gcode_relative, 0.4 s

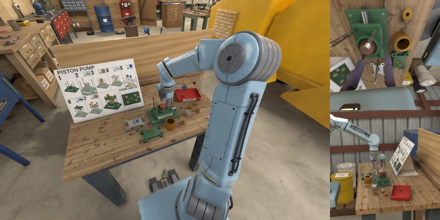R 490 -54 129, 0 0 -100, -98 -20 0, 48. Base. Camera 17 153 573, 67 -28 -69, -38 -92 0

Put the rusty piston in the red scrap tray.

G91 G1 X26.0 Y-1.8 Z-3.2 A0.0 B-0.2 C3.3 S47.7
